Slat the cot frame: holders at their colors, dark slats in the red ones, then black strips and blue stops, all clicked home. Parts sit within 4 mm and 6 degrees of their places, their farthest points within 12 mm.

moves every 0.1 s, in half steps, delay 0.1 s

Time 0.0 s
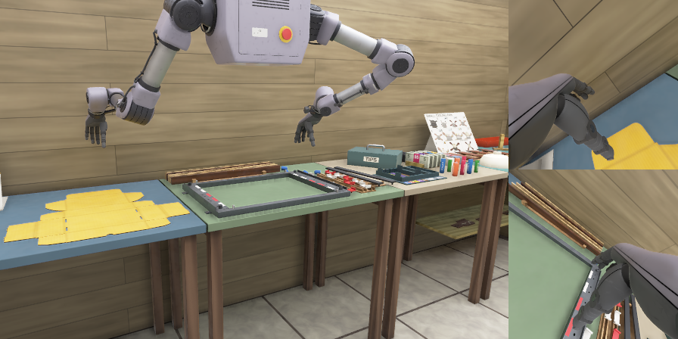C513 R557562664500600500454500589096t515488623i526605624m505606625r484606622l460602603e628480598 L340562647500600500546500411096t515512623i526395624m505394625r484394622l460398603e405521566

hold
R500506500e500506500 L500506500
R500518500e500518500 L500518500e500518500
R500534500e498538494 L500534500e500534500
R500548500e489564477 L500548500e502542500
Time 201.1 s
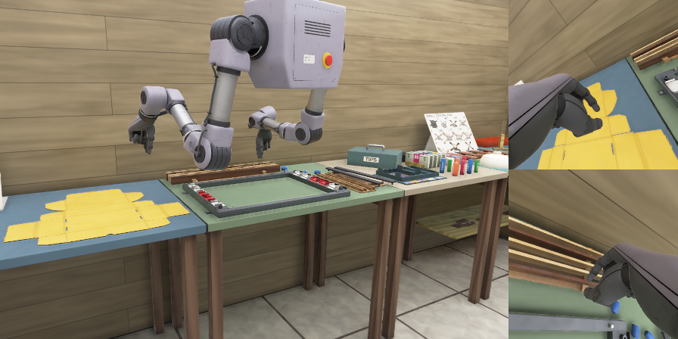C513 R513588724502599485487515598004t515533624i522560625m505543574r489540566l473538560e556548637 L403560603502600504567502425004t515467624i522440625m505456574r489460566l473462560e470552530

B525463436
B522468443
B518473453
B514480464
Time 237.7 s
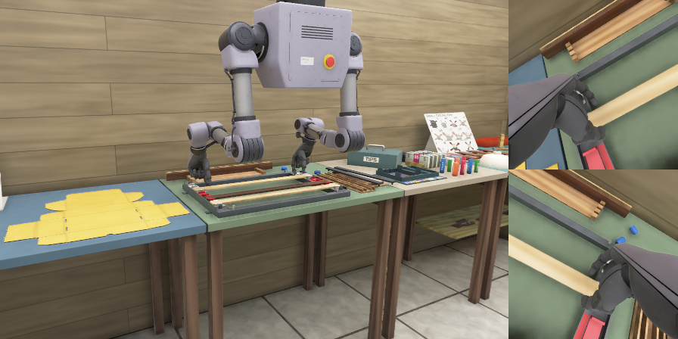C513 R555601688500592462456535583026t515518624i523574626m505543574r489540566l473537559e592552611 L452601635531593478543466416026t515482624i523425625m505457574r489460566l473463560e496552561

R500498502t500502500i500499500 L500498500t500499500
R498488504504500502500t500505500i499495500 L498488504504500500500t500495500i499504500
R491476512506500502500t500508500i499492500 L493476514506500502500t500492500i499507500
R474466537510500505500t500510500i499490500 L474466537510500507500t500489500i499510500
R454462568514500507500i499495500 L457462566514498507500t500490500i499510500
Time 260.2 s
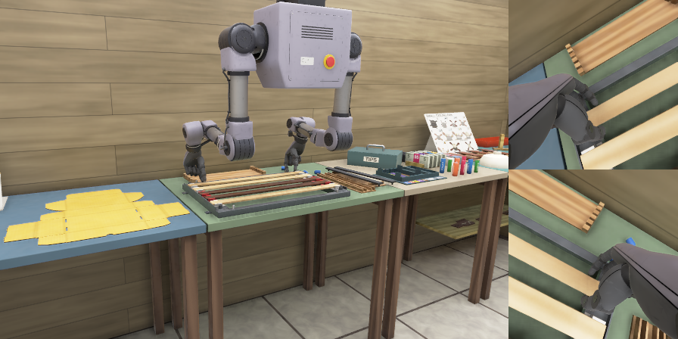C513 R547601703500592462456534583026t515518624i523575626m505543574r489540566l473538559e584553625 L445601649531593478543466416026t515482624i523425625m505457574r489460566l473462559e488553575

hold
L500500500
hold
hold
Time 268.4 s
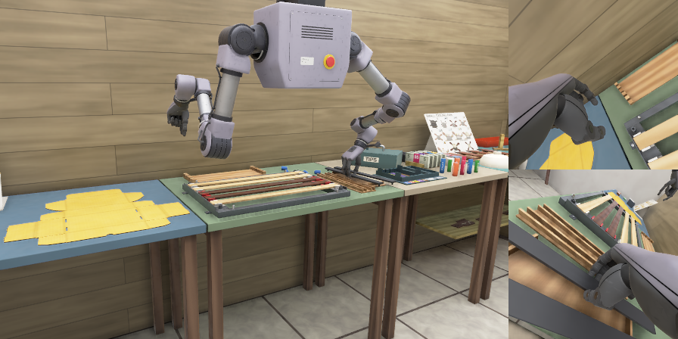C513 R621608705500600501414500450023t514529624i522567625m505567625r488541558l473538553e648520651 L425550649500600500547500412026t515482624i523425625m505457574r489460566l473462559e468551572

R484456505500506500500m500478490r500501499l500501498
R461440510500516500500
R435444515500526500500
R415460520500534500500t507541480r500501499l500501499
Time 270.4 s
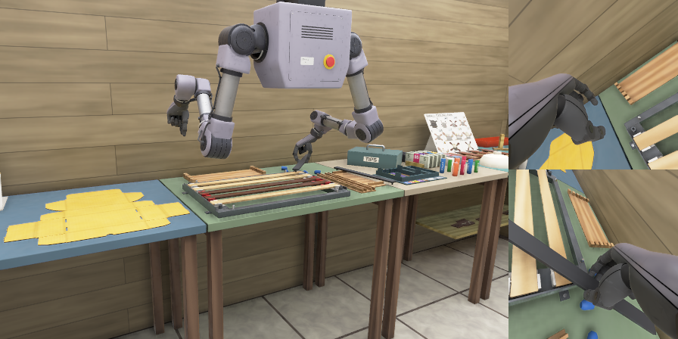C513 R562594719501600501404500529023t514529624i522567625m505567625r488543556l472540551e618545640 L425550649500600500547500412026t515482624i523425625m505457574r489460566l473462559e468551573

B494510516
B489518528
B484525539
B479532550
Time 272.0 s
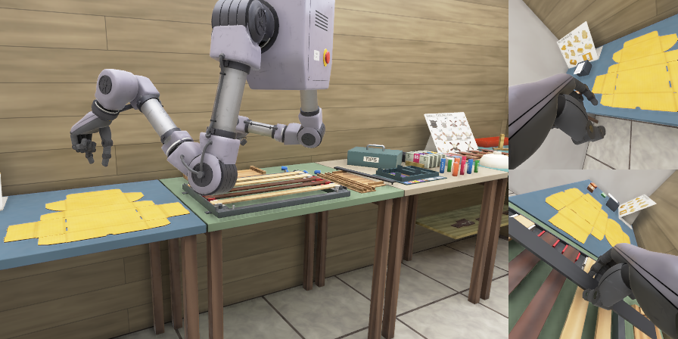C513 R460594633500600501407501462023t517528624i522567625m505566625r488543556l472540551e555545609 L397550493500600501592501461026t515482624i523425625m505457574r489460566l473462559e478551464

B485525539
R502496504 B489518528
B494510516
Rt504542479
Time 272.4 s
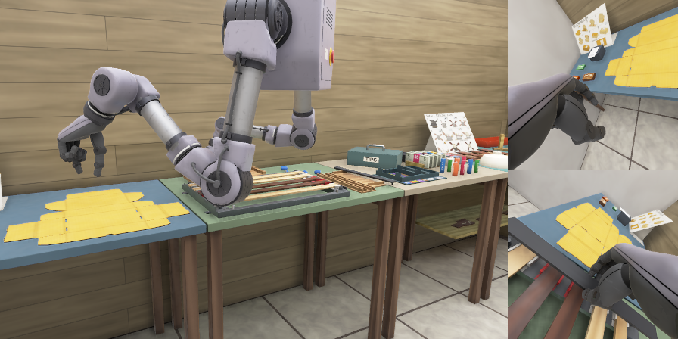C513 R450594614499600501412500452023t517528624i522567625m505566625r488543556l472540551e546545599 L403550468500600501596501471026t515482624i523425625m505457574r489460566l473462559e487551445

hold
hold
R500500500
hold
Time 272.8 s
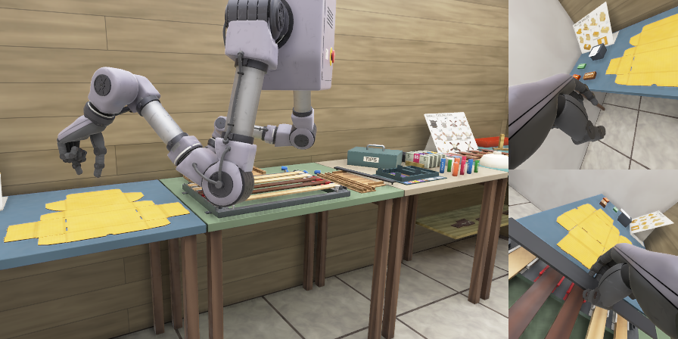C513 R450594614499600501412500452023t516528624i522567625m505566625r488543556l472540551e546545599 L403550468500600500596500472026t515482624i523425625m505457574r489460566l473462559e488551445

hold
hold
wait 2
R502508502498498500500
R504518502498496500500
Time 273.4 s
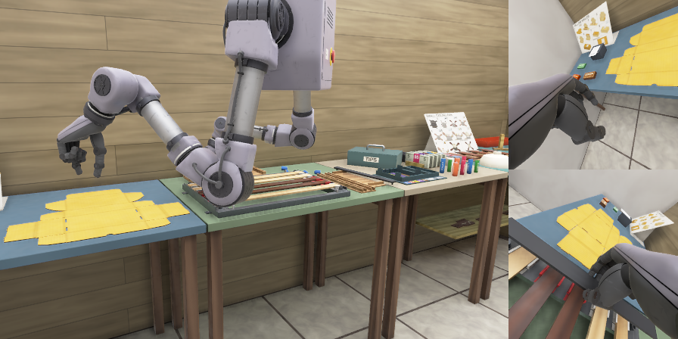C513 R450594614499600501412500452023t516528624i522567625m505566625r488543556l472540551e546545599 L403550467500600500596500472026t515482624i523425625m505457574r489460566l473462559e488551445

R502526502498496500500
R500528500498496500500
R500522500t504541480
R500516502
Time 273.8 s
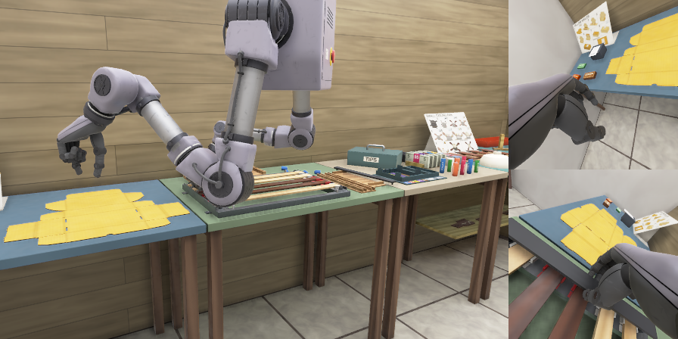C513 R451600614500600499414499449023t516528624i522567625m505566625r488543556l472540551e545545598 L403550467500600500596500472026t515482624i523425625m505457574r489460566l473462559e488551445

R500514502
R500514500
R504516500500500500500
R504516500
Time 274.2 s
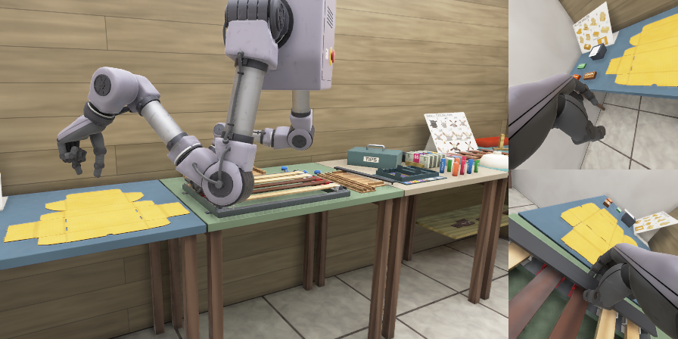C513 R450601614499600499414499449023t515528624i522567625m505566625r488543556l472540551e544546598 L403550468500600500596500472026t515482624i523425625m505457574r489460566l473462559e488551445

hold
Rt506542479i498477492m500480491
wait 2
R504506500
R504496500
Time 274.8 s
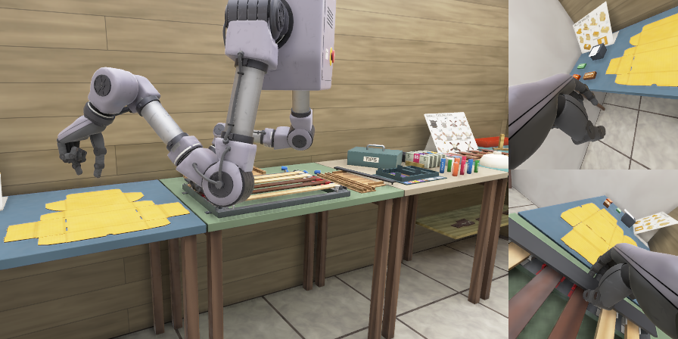C513 R450601614499600499414498449023t515528624i522567625m505566625r488543556l472540551e544546598 L403550468500600500596500472026t515482624i523425625m505457574r489460566l473462559e488551445

R504488500
R502480500
R500482500
hold
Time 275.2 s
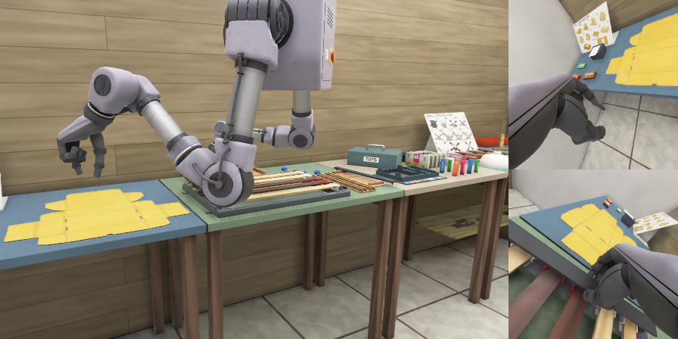C513 R451599614499600499414499449023t515528624i522567626m505567625r488543556l472540551e545545599 L403550467500600500596500472026t515482624i523425625m505457574r489460566l473462559e488551444

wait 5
R500500502
hold
R500498502
hold
hold
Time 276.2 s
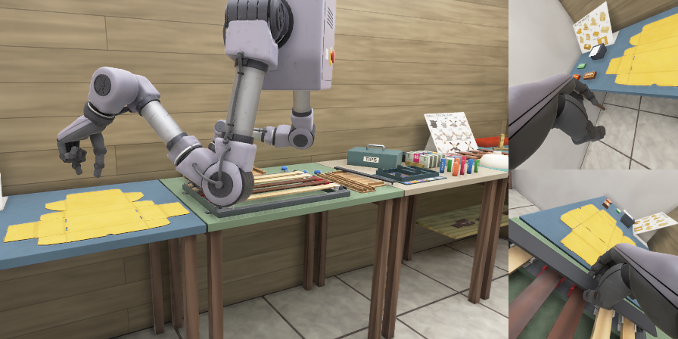C513 R451598614499600499414499449023t515528624i522567626m505567625r488543556l472540551e545545599 L403550467500600500596500472026t515482624i523425625m505457574r489460566l473462559e488551444

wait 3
R500504500498502500500
R500508500498504502500
R500514500
R500516500500502500500
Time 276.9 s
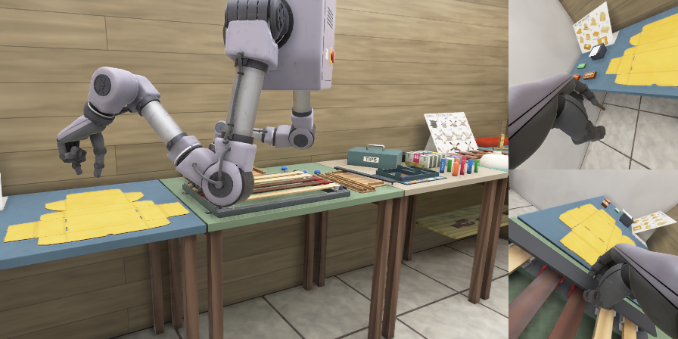C513 R451600614498600498413498451023t515528624i522567626m505567625r488543556l472540551e545545599 L403550467500600500596500472026t515482624i523425625m505457574r489460566l473462559e488551445

R498516500
R498514500
R500510502
R500506502
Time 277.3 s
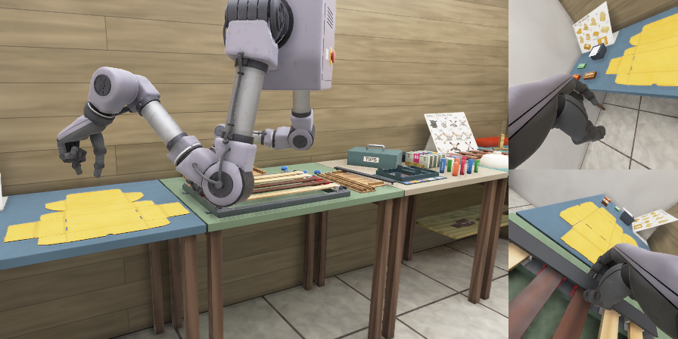C513 R451603614499600498413498451023t515528624i522567626m505566625r488543556l472540551e545546598 L403550467500600500596500472026t515482624i523425625m505457574r489460566l473462559e488551445

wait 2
R500496500
R502486500
R500476502
R500474502
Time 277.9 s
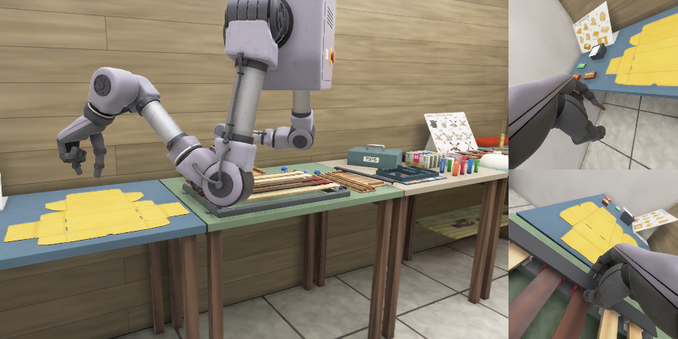C513 R451602614499600498413498451023t515528624i522567626m505567625r488543556l472540551e545546598 L403550467500600500596500472026t515482624i523425625m505457574r489460566l473462559e488551444

R500484500
hold
hold
hold
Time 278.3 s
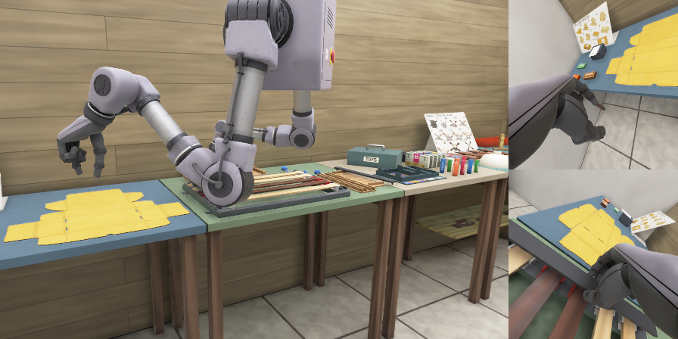C513 R451598614499600498413498451023t515528624i522567626m505567625r488543556l472540551e546545599 L403550467500600500596500472026t515482624i523425625m505457574r489460566l473462559e488551444

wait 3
R500502500498500502500
R500508498
R500512498
R500514498
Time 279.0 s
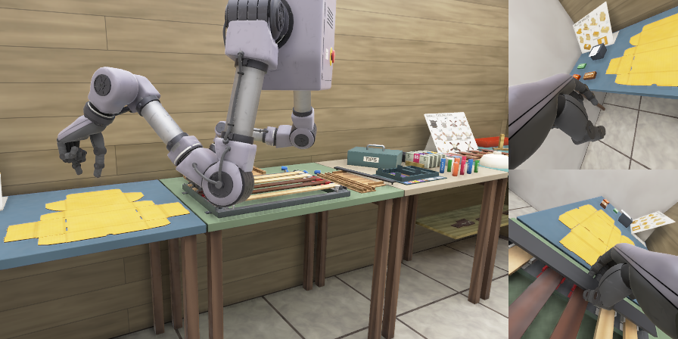C513 R451600614498600497413497451023t515528624i522567626m505567625r488543556l472540551e546545599 L403550467500600500596500472026t515482624i523425625m505457574r489460566l473462559e488551445

R500514500
R500514500
R500512500
R500506500
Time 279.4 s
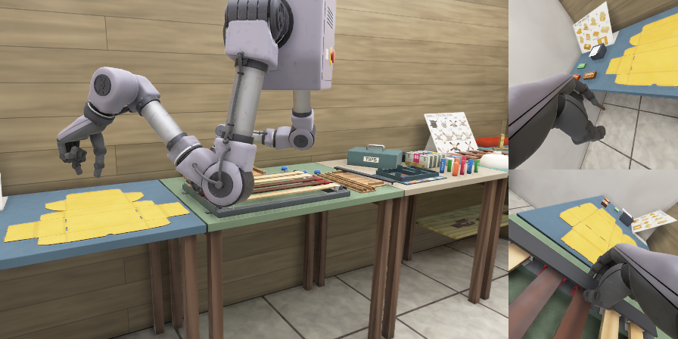C513 R451603614498600497413497451023t515528624i522567626m505567625r488543556l472540551e545545598 L403550467500600500596500472026t515482624i523425625m505457574r489460566l473462559e488551445

hold
hold
R500496498
R500486498i498476491m500479490
R500476500
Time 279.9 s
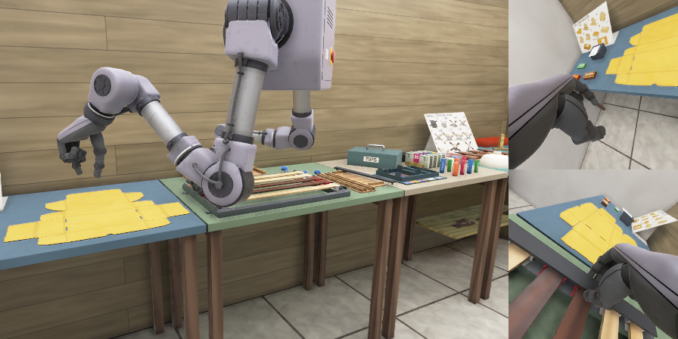C513 R451602614498600497413497451023t515528624i522567626m505567625r488543556l472540551e545546598 L403550467500600500596500472026t515482624i523425625m505457574r489460566l473462559e488551445

R500474500
R502484498
hold
hold
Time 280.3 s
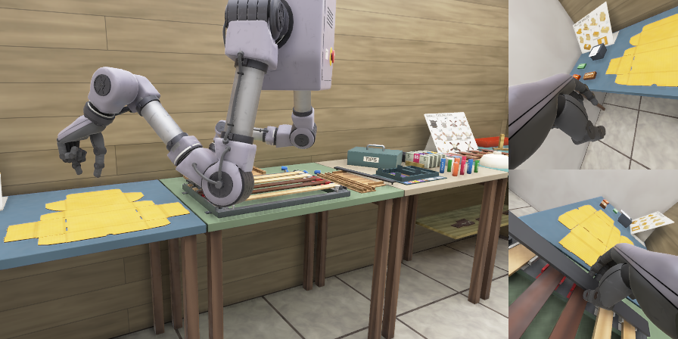C513 R451598614498600497413497451023t514528624i522567626m505567625r488543556l472540551e546545600 L403550468500600500596500472026t515482624i523425625m505457574r489460566l473462559e488551444

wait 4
R500504496504500502500
R500508496508500506500
R500512498510500507500
R502516500510498505500
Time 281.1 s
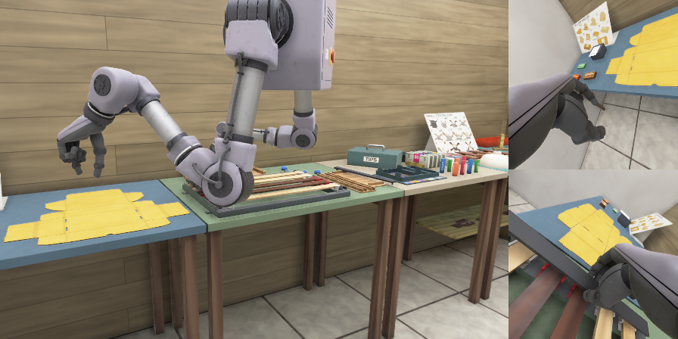C513 R451600614495600501413496452023t514528624i522567626m505567625r488543556l472540551e547545598 L403550467500600500596500472026t515482624i523425625m505457574r489460566l473462559e488551445

R500516500
R500514500504500502500
R500510500
R500508500
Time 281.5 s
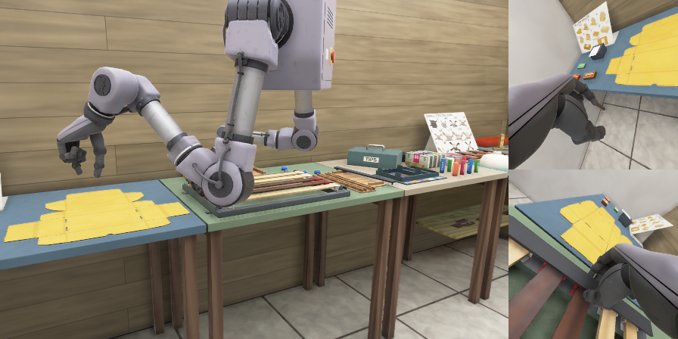C513 R451603614493600505413496451023t515528624i522567626m505567625r488543556l472540551e547546595 L403550467500600500596500472026t515482624i523425625m505457574r489460566l473462559e488551444

hold
hold
R500496500
R500486500
R500478502
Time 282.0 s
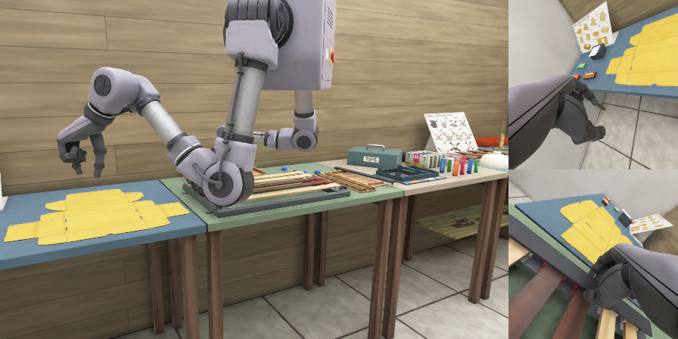C513 R451602614494600505413497451023t515528624i522567626m505567625r488543556l472540551e548546595 L403550467500600500596500472026t515482624i523425625m505457574r489460566l473462559e488551444

R500476502
R498482502
hold
hold
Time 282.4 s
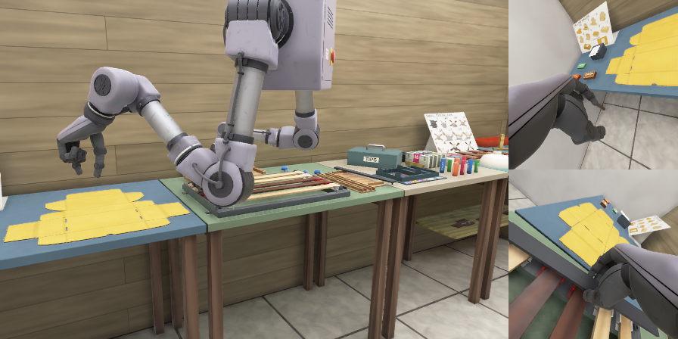C513 R451599614493600505413496451023t515528624i522567626m505567625r488543556l472540551e549546597 L403550467500600500596500472026t515482624i523425625m505457574r489460566l473462559e488551444

hold
hold
hold
hold
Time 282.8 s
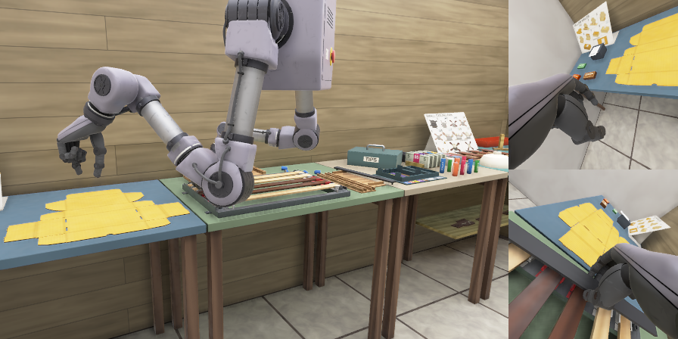C513 R451598614493600505413496451023t515528624i522567626m505567625r488543556l472540551e549545597 L403550467500600500596500472026t515482624i523425625m505457574r489460566l473462559e488551444

R498502504494500498500
R498506506488500495500
R496512506488500495500
R496514502488502495500
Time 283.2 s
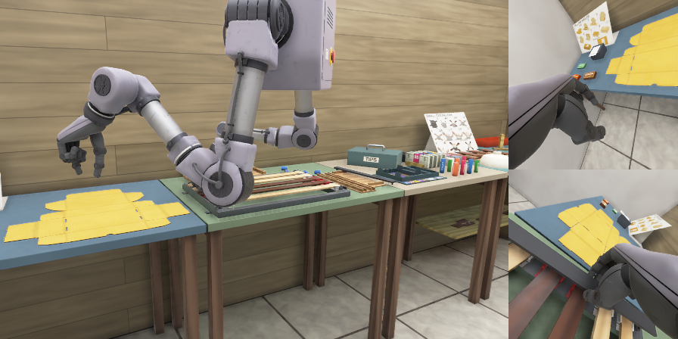C513 R451599615495600501413496451023t515528624i522567626m505567625r488543556l472540551e547545598 L403550467500600500596500472026t515482624i523425625m505457574r489460566l473462559e488551445

R498516500
R500514502
R500514500
R502516500
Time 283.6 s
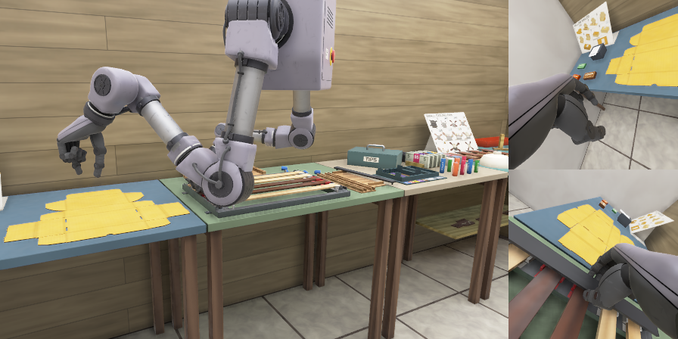C513 R450601615497600495412495452023t515528624i522567626m505566625r488543556l472540551e545545599 L403550467500600500596500472026t515482624i523425625m505457574r489460566l473462559e488551445

R502516500
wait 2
R502504500
R502494500
R502486500
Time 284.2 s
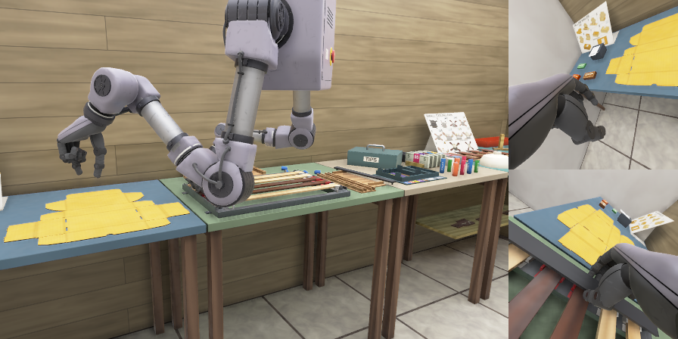C513 R450601615497600496412495452023t515528624i522567625m505566625r488543556l472540551e545545599 L403550467500600500596500472026t515482624i523425625m505457574r489460566l473462559e488551445

R500478500
hold
hold
R500498500
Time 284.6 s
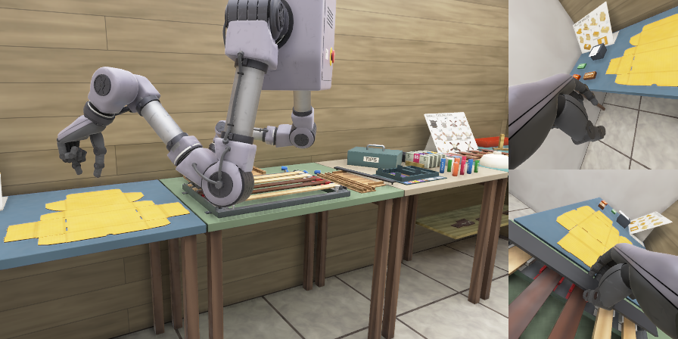C513 R450598615497600496412495452023t515528624i522567625m505566625r488543556l472540551e546544600 L403550467500600500596500472026t515482624i523425625m505457574r489460566l473462559e488551444

hold
hold
hold
hold
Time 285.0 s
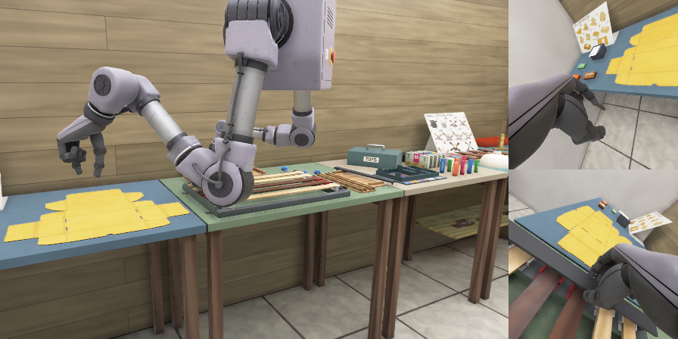C513 R450598615497600496412495452023t515528624i522567625m505566625r488543556l472540551e546544601 L403550467500600500596500472026t515482624i523425625m505457574r489460566l473462559e488551444

hold
R502502500
R504508500500498500500
R506514500
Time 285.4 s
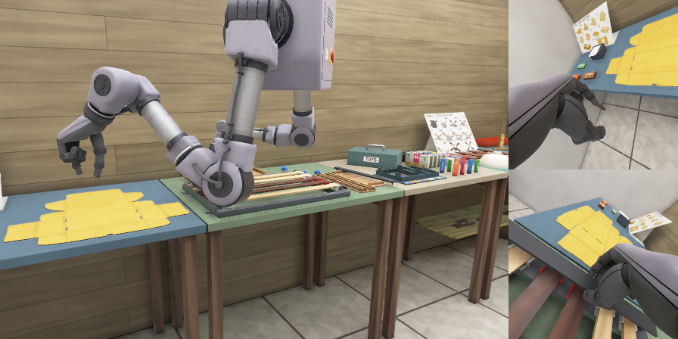C513 R450599615497600496412495452023t515528624i522567625m505566625r488543556l472540551e546544601 L403550467500600500596500472026t515482624i523425625m505457574r489460566l473462559e488551444

R504516500
R502516500
R500514500
R500510500
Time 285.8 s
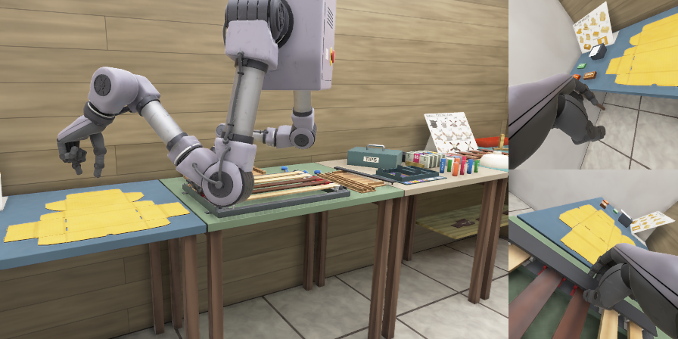C513 R451602615497600495413495451023t515528624i522567625m505566625r488543556l472540551e546545600 L403550467500600500596500472026t515482624i523425625m505457574r489460566l473462559e488551445

R500508500
hold
hold
R502496500
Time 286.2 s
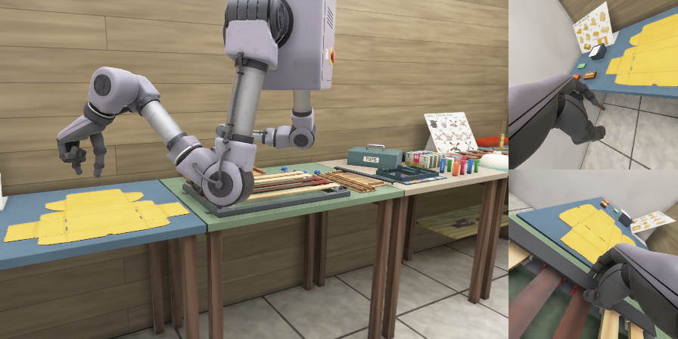C513 R451603615497600496413495451023t515528624i522567625m505566625r488543556l472540551e546545599 L403550467500600500596500472026t515482624i523425625m505457574r489460566l473462559e488551445

R502486500
R502478500
R500476502
R500484500
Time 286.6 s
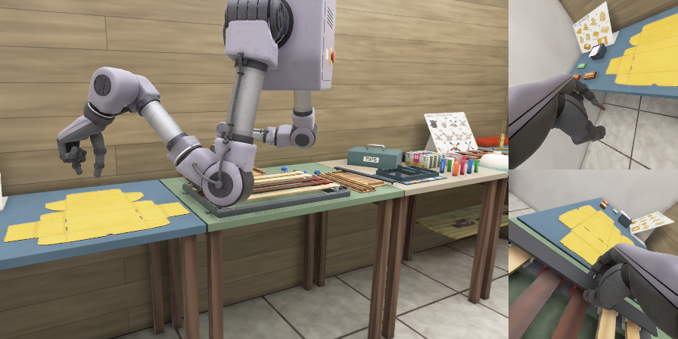C513 R451600615497600496413495451023t515528624i522567625m505566625r488543556l472540551e547544600 L403550467500600500596500472026t515482624i523425625m505457574r489460566l473462559e488551445

R500492500
hold
hold
R498504500502500502500
R498508500
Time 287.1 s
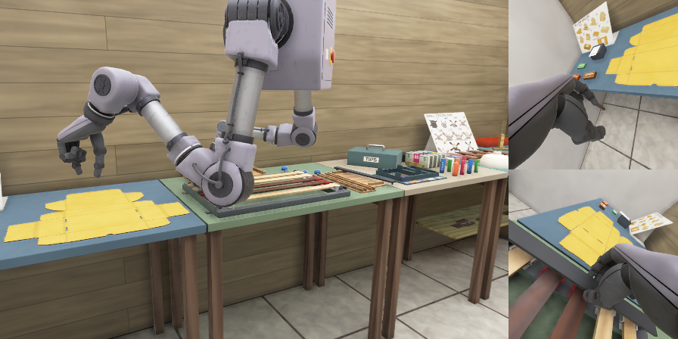C513 R451598615497600496413495451023t515528624i522567625m505566625r488543556l472540551e547544601 L403550467500600500596500472026t515482624i523425625m505457574r489460566l473462559e488551444

R498514498
R498514500502502500500
R498516500
R500514500
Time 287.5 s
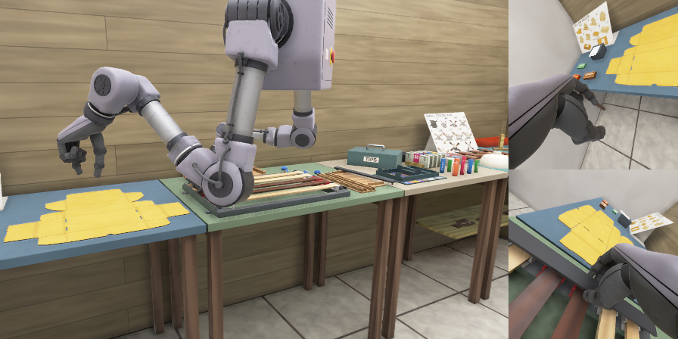C513 R451601614496600497413495452023t515528624i522567625m505566625r488543556l472540551e547545599 L403550467500600500596500472026t515482624i523425625m505457574r489460566l473462559e488551445

R500510502
R500508502
hold
hold
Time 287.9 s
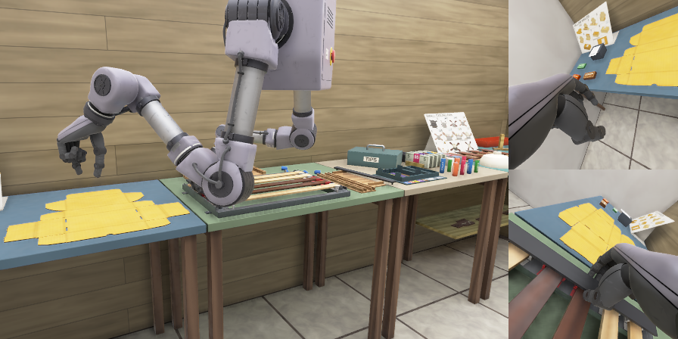C513 R451603614496600497412496452023t515528624i522567625m505566625r488543556l472540551e546545598 L403550467500600500596500472026t515482624i523425625m505457574r489460566l473462559e488551445

R500506500t504533486i499483494m500484493
R500502500t501512497i500494498m500494498
Rt500499500i500501500m500500501
Rm500501500
Rt500499500
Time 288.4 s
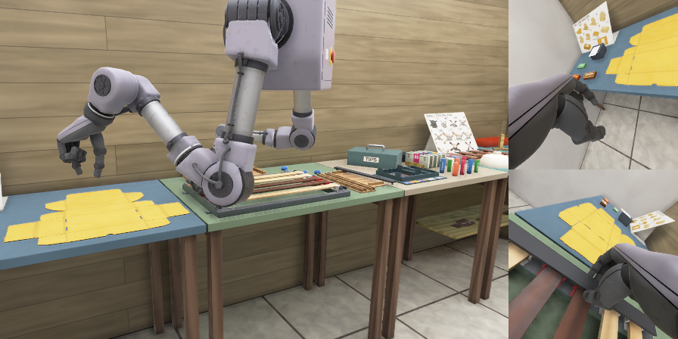C513 R451603614497600498412496452026t515527624i522568625m505568626r488543556l472540551e546545598 L403550467500600500596500472026t515482624i523425625m505457574r489460566l473462559e488551444

R500500502t500499500i500501500m500500499
R500492500t500497500i500502500m500502499
R502482500t500492500i501506500m500506500r500499503l500499502
R506478502502500498500i500504500r500498506l500499504
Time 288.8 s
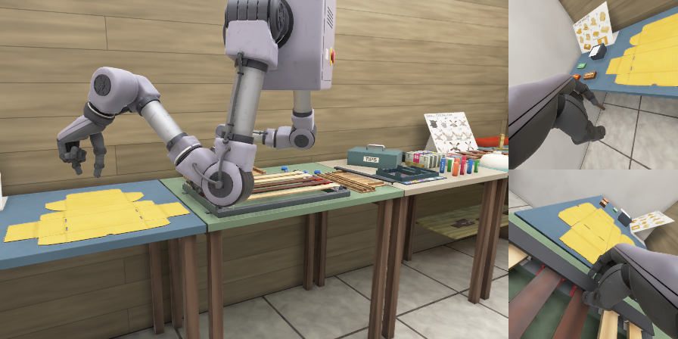C513 R451602615496600497412496452030t515525624i523570626m505569625r488543556l472540551e546545598 L403550467500600500596500472026t515482624i523425625m505457574r489460566l473462559e488551444

R512482505504500494500t500497500i500501500m500502500r500497507l500499505
R518490509507500490500t500501500m500499500r500499506l500499505
R523500511509500486500r500500504l500499504
R522508507507500488500r500500503l500499503
